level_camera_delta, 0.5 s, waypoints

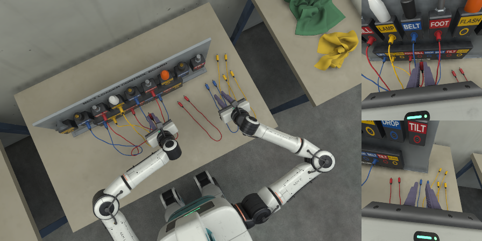R 188 1130 254, -32 71 63, 89 0 46, 25. L -134 1109 147, -40 71 58, 83 1 56, 12. Base. Camera 1284, 0 99 12, 100 0 0

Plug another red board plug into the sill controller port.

R500500500 L465578539501515500488
